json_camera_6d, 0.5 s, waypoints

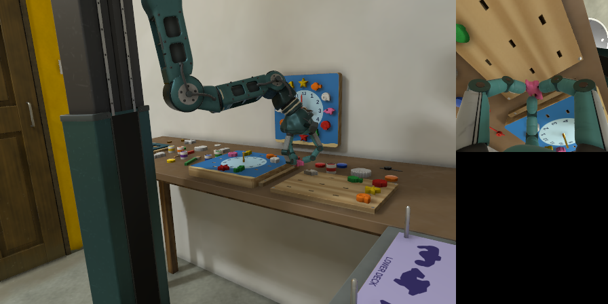R 208 33 981, 6 97 22, -97 0 25, 23, tips 0 -20 136, 19 11 137, -15 9 135. Base. Camera 325, -6 -97 -22
{"arm": {"position": [0.208, 0.033, 0.981], "rotation": [-0.244, 0.230, -0.942, -0.968, 0.003, 0.251], "gripper": 0.023, "thumb": [0.000, -0.020, 0.136], "index": [0.019, 0.011, 0.137], "middle": [-0.015, 0.009, 0.135]}, "base": [0.000, 0.000, 0.000]}

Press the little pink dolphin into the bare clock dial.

{"arm": {"position": [0.147, 0.014, 1.067], "rotation": [-0.236, 0.228, -0.945, -0.970, 0.002, 0.243], "gripper": 0.008, "thumb": [0.000, -0.015, 0.132], "index": [0.007, 0.004, 0.129], "middle": [-0.009, 0.006, 0.131]}, "base": [0.000, 0.000, 0.000]}
